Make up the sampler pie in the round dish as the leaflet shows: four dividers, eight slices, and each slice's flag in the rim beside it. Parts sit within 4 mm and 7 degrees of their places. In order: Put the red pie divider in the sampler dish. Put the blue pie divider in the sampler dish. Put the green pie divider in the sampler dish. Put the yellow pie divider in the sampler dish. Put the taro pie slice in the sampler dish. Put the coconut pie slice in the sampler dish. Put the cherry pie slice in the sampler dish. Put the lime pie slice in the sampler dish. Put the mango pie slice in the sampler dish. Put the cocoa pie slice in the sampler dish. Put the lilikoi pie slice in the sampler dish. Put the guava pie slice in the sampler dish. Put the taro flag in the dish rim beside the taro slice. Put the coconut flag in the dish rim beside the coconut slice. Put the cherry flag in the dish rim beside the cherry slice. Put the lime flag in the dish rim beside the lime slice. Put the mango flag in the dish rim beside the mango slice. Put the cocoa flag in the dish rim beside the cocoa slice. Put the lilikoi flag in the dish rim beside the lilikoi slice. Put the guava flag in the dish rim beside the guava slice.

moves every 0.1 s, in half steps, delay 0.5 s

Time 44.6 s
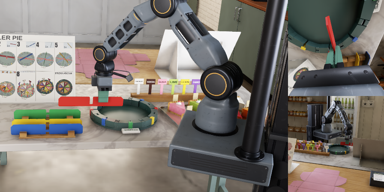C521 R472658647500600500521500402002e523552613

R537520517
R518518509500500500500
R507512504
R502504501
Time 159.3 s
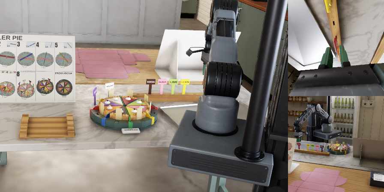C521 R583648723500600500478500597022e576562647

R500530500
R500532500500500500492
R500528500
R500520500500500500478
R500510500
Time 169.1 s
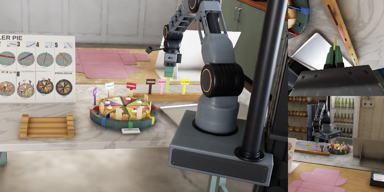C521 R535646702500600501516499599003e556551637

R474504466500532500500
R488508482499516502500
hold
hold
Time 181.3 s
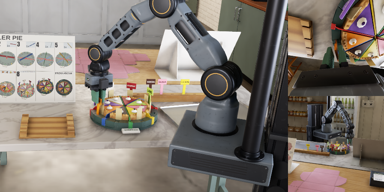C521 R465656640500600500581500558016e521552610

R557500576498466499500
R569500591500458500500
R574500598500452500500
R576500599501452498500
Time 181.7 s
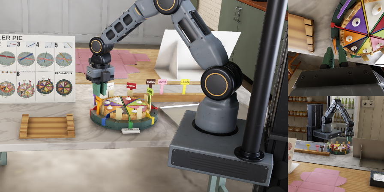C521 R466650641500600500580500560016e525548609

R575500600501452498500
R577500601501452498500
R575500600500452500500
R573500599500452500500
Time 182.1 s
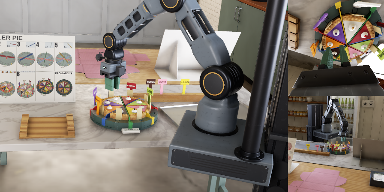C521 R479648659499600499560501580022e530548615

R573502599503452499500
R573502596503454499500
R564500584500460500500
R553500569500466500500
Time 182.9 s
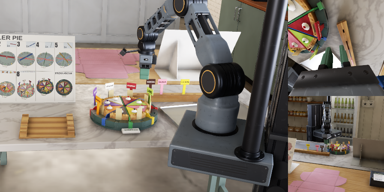C521 R511648700500600500494500600022e543554635

R498500499500500500500
hold
hold
R499508502
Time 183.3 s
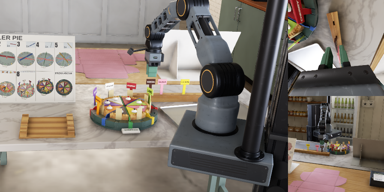C521 R517648709500600500480500598022e546559641

R501520503
R501530503
R499532502500500500492
R500526500
R500522500500500500478
R500512500
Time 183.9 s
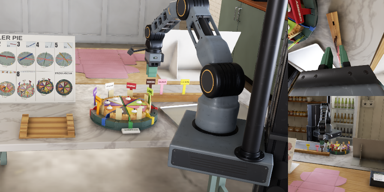C521 R517649709500600500480500598022e546559641

hold
hold
R500498500
R500486500
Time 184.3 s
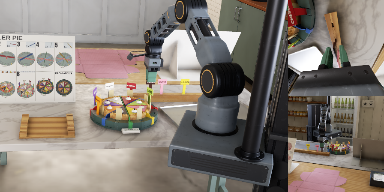C521 R517655709500600500480500598022e545562643

R500466500
R499432497
R497406493
R489410473500504500500
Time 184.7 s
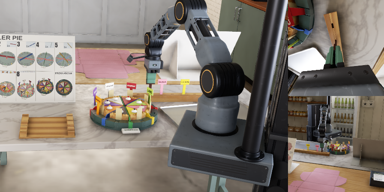C521 R517657709500600500480500598003e545563644

R479434448500508500500
R467466416500510500500
R457488392498514499500
R452498377498516499500
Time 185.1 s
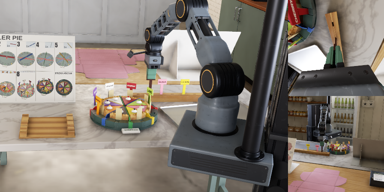C521 R517652709500600500480500598003e546559641

R452500374500516500500
R453500375499516502500
R452500374497516501500
R450500373498516499500
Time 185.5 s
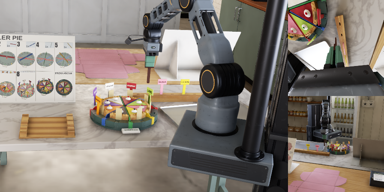C521 R514635701499600501484499599003e547549631

R450500373498516499500
R450500373499516502500
R454502381499516502500
R462502398499514502500
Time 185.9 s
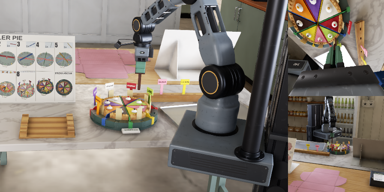C521 R504635675500600501495499600003e546540616

R470502422497510501500
R480514451497506501500
R488528475
R496548492
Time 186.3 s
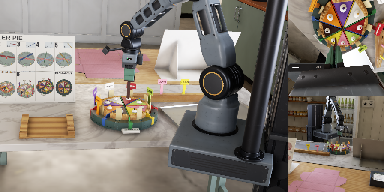C521 R492635645500600501508499600003e546535603

R498558499
R500548500
R500526500
R500510500
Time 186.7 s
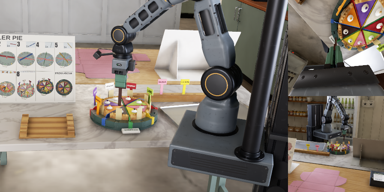C521 R486636628500600500516500599003e545534597

hold
hold
hold
hold
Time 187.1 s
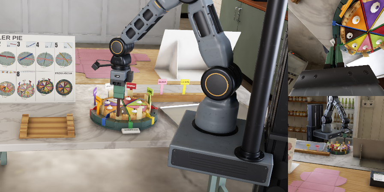C521 R485646627500600499516501599003e539537600

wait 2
R502502501
R502506501
R502512501
R500516500
R501520498
R501526498
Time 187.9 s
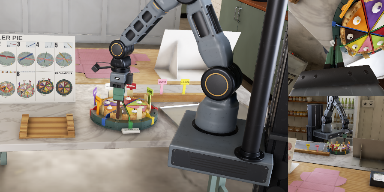C521 R485648627500600500516500599003e538538600

R500526500
R502524501
R502518501
R501512498499500497513
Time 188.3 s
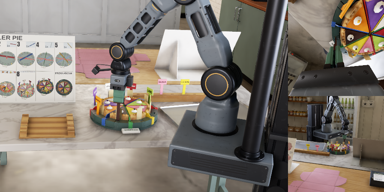C521 R486650627500600500516500599003e537538601

R501506498
hold
R502502501500500500500
hold
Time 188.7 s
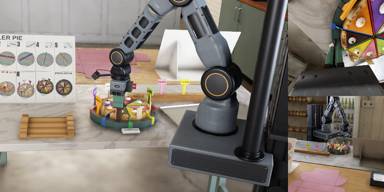C521 R486656627499600500516500599003e534540603

R500500500
R500496500
R500484500
R500470500
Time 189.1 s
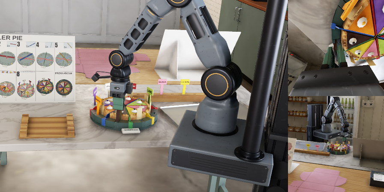C521 R486657627500600500516500599016e532541603

R504462505
R509464511500498500500
R524476533500496500500
R543490555500494500506
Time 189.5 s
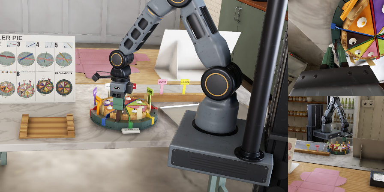C521 R486656627500600500516500599016e533541603

R561498579500492500500
R572500594501488498500
R576500599501488498500
R578500600501488498500
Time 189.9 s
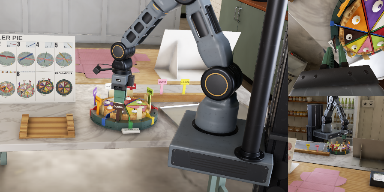C521 R487650628499600500516500599016e537538601

R579500601500488500500
R579502601500488500500
R578502600501488498500
R579500598501488498500
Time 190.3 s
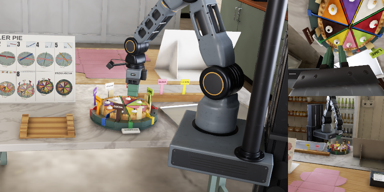C521 R498648643499600500510500600016e543537607

R578500600501488498500
R579500601503488499500
R578502600503488499500
R579500601501488498500
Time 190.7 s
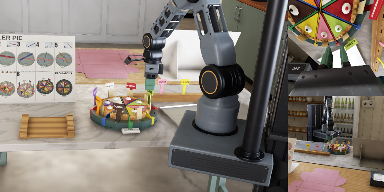C521 R517648667499600499500501600022e549539616

R579500601501488498500
R574502598501488498500
R566502585501490498500
R554500570500492500500
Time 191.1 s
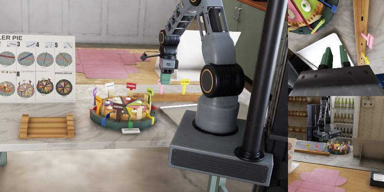C521 R534648688499600500491500600022e554543626

R533500544502494501500
R518502524
hold
R501500503
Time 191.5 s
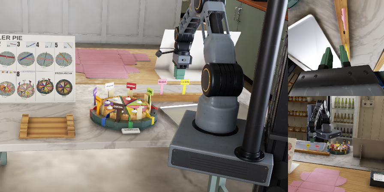C521 R550648709500600499482500598022e561551638

hold
hold
hold
R500510500
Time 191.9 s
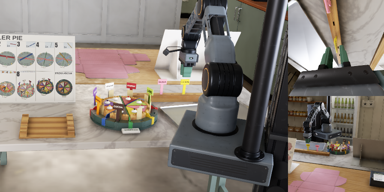C521 R556648717499600500478500598022e564557644

R500520500
R500530500
R500532500500500500492
R500528500
R500522500500500500478
hold
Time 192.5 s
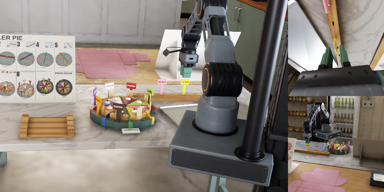C521 R556649717499600500479500598022e564558645

R500504500
hold
hold
hold
